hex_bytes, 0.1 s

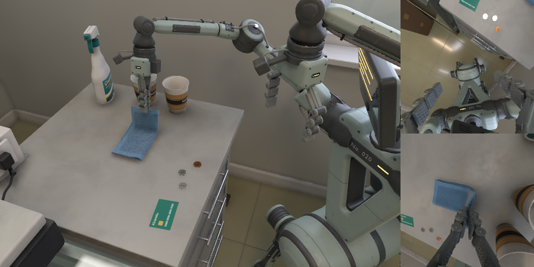R -174 603 832, -7 97 -24, 28 25 93, 4. L 188 434 544, 0 100 0, -43 0 90, 116. Camera 690, 0 65 76, 100 0 0

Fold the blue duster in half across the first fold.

7FB7218508767F97FFFFF800800800800800800000
